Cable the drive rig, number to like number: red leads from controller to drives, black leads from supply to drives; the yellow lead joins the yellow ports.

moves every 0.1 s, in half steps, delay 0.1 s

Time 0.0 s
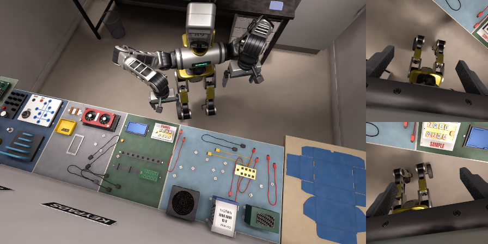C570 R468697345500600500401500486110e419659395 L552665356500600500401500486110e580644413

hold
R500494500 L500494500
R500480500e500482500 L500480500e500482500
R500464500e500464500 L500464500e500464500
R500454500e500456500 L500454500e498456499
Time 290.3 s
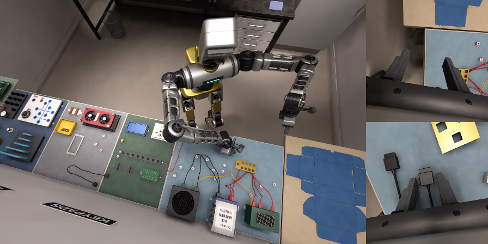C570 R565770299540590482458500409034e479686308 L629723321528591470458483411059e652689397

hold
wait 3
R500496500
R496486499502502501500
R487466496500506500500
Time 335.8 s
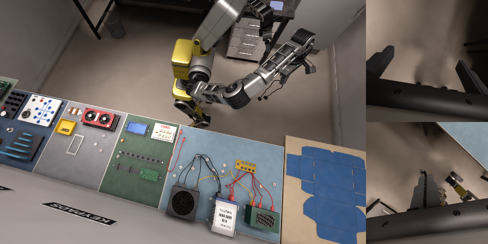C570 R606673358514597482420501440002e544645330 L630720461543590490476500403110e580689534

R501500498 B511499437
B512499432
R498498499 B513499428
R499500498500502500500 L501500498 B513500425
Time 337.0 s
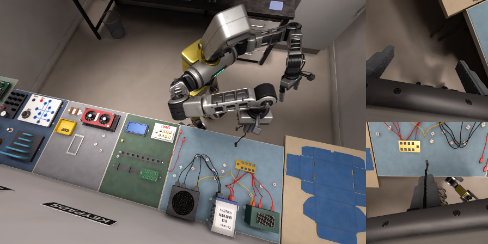C570 R555673302499597478400501505002e490645319 L639720366526590465420500440110e646689455

B512499432
R502500501 B511499438
B510500444
B509500451
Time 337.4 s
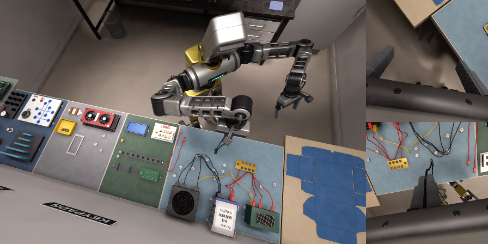C570 R534673293495597478403501525002e473645323 L629720339519590460410500457110e654689424

B508500458
B506500465
L501500502 B504500473
R502500501 B503500481
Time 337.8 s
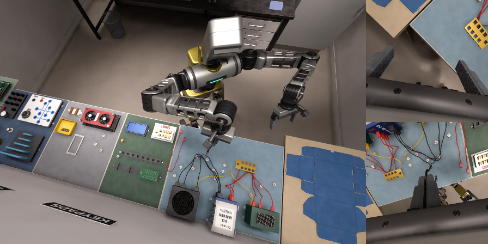C570 R520673290492597479407501537002e463645328 L620720324514590458405500469110e656689403

B502500490
R502500499499498502500
hold
R501498502500500500500
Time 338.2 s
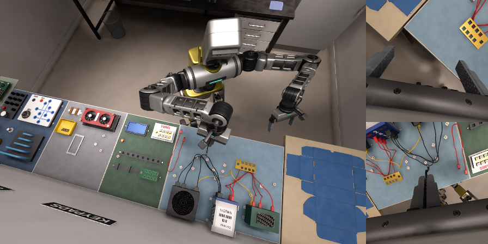C570 R518673289491597479408500539002e461645329 L619720321513590458404500471110e656689398

hold
R500500500 L500500500
hold
hold
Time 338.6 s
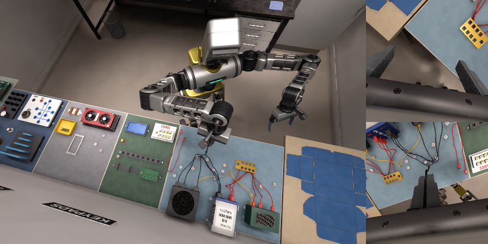C570 R518673290491597479408500539002e461645329 L619720321513590458404500471110e656689398

hold
hold
hold
R508500500499500498500
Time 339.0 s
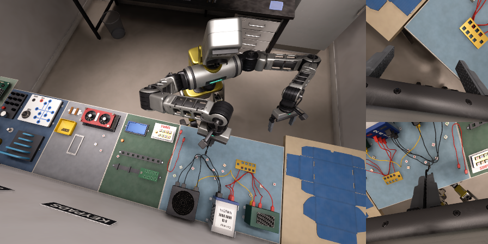C570 R518673290491597479408500539002e461645329 L619720321513590458404500471110e656689398

R518500501499500496500
R534502504498498493500
R548504506495498488500
R558506507494498486500
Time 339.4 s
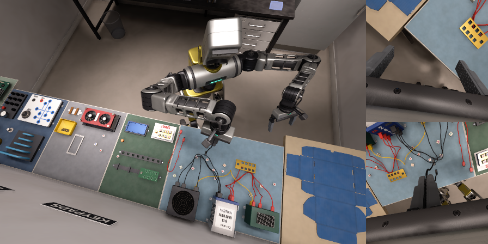C570 R523673290496597477408505538002e463645329 L619720321513590458404500471110e656689398

R563504506494498484500
R565504506494498484500
R565504506494500484500e525496501
R565504506494498484500e525494501
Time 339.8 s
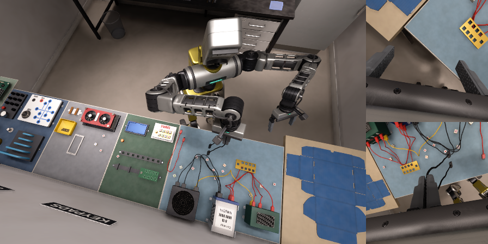C570 R537674292507596473408517536002e468645328 L619720321513590458404500471110e656689398

R563502506494498484500e525498499
R563504506494498484500e526500497
R563504506494498484500
R564502508494498484500
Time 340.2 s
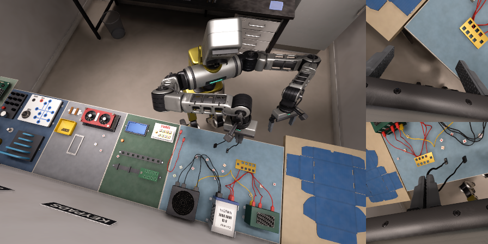C570 R551675293519593469411529535002e473644328 L619720321513590458404500471110e656689398

R564504508494498484500
R563504506494498486500
R563502506494498486500
R565502506494498484500e528498504
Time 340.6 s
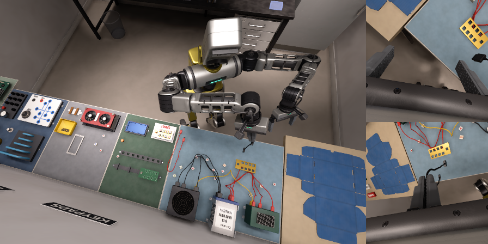C570 R565676294529589465414541532002e480645327 L619720321513590458404500471110e656689398

R563502506494498484500
R562502508494500484500
R562504508494498484500
R558508507494498486500
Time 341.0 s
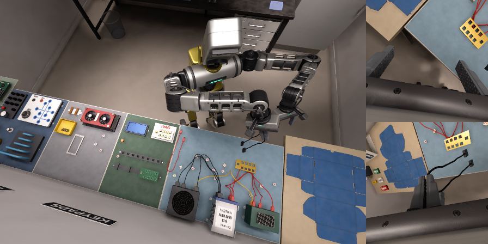C570 R579676296540583462420552529002e487645327 L619720321513590458404500471110e656689398

R551512504496498486500
R536526504497498489500
R522542504498500493500e505506497
R508554502
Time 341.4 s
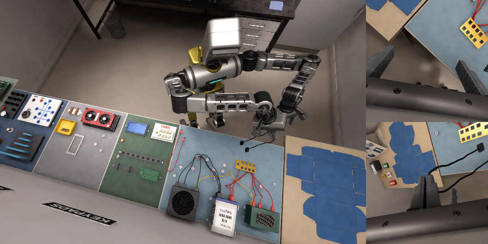C570 R589681297548578460424560526002e492647326 L619720321513590458404500471110e656689398

R499560502
R493564502
R491560502
R495534503
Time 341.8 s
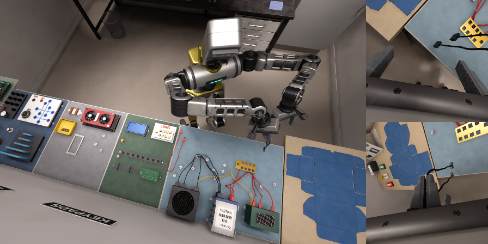C570 R589694297548578460425560526002e491650324 L619720321513590458404500471110e656689398

R498510501501500502500
hold
R500500500
hold
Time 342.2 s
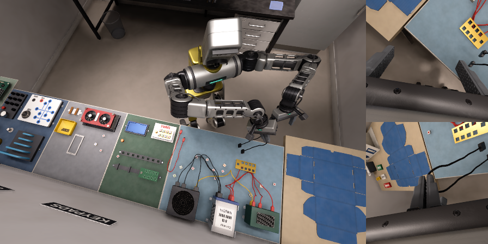C570 R589697298548579460424559527002e490651323 L619720321513590458404500471110e656689398

hold
R491514504501500502500
R478534510502500507500e492496500
R464542515504502514500
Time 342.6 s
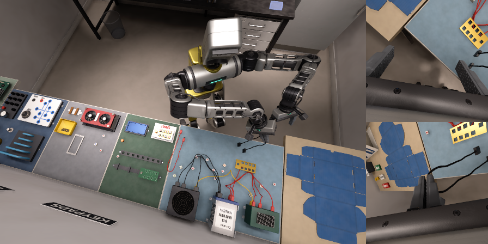C570 R587699298546579461423558527002e490651323 L619720321513590458404500471110e656689398

R453538519507502519500
R445538524510502522500
R443540525512502524500
R443542525512502529500
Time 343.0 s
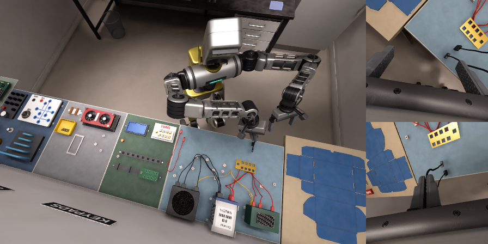C570 R577708303534587465416545531002e487650323 L619720321513590458404500471110e656689398

R441542524514504531500
R441544524515504534500e506502500
R443544525515504534500e510502501
R443546525515504534500
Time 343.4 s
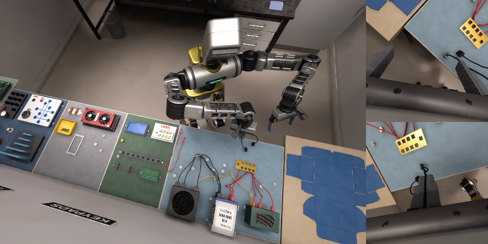C570 R564718308511596474409521537002e486651322 L619720321513590458404500471110e656689398

R438552526515502534500
R436558527513502533500
R436562527512504531500
R438564526511504526500
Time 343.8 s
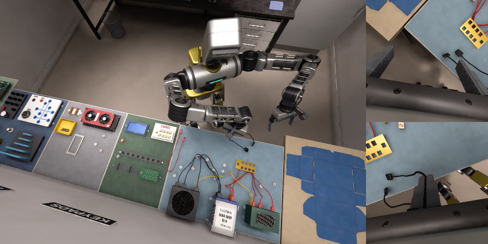C570 R550729314487598485408494540002e488654320 L619720321513590458404500471110e656689398

R440564526509502519500e501516490
R445562524e488510490
R450564523499500498500e476510489
R453564519496498493500
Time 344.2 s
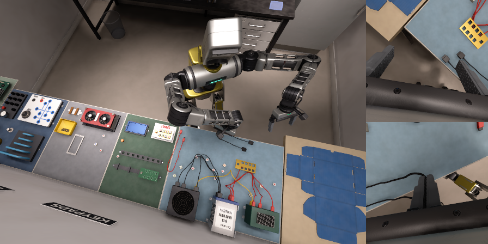C570 R537744320476596490410482540002e488657318 L619720321513590458404500471110e656689398

R455562518497498489500
R459558519495500488500
R461554518495500488500
R469548514496498491500
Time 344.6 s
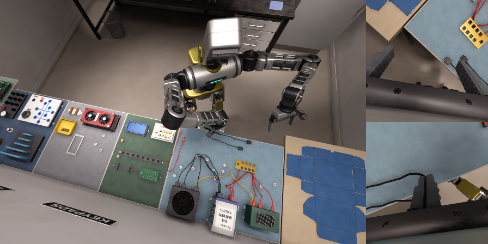C570 R528757324483598486409490540002e482660315 L619720321513590458404500471110e656689398

R472544511496498491500
R476538510498498493500e478532483
R481532509498500493500e471546479
R486526506497500495500e474542482
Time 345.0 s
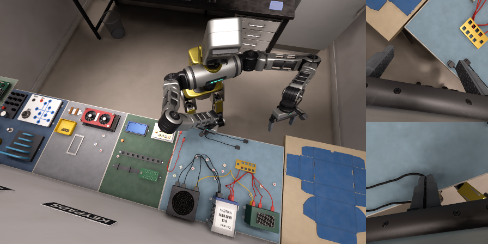C570 R522766326490598484408497539002e477665313 L619720321513590458404500471110e656689398

R488518505497500497500e481530488
R493510502499500498500e487518494
R498504501
hold
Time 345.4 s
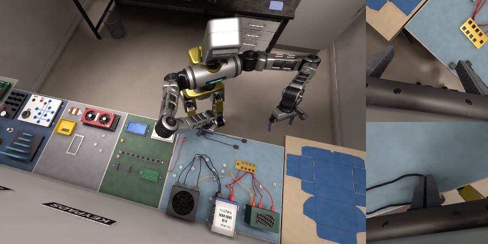C570 R520770327493598482408500539002e473672310 L619720321513590458404500471110e656689398

hold
R500500500500500500516
hold
hold
hold
